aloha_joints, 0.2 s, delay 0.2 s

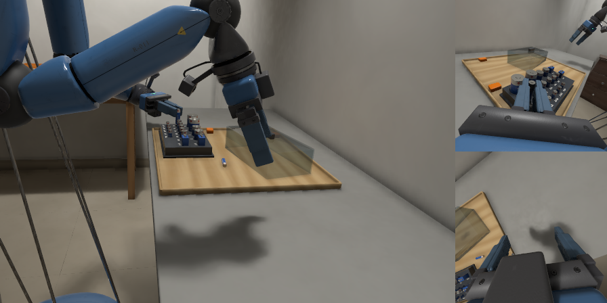R joints 1 -5 125 0 -96 18, 472 -221 938, 41 -1 -91, -29 -95 -12, 94. L joints 63 2 71 75 -109 69, 380 354 860, 64 -76 -13, -77 -64 0, 13. Torso joints 713. Base. Camera 272 -781 1121, 23 92 -32, 97 -22 7
[1.095, 0.041, 1.240, 1.315, -1.906, 1.206, 0.14, 0.011, -0.084, 2.185, -0.005, -1.673, 0.306, 1.00, 0.713, 0.000, 0.000, 0.000]

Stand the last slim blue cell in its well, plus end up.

[1.095, 0.044, 1.221, 1.305, -1.892, 1.191, 0.00, 0.011, -0.084, 2.185, -0.005, -1.673, 0.306, 1.00, 0.713, 0.000, 0.000, 0.000]
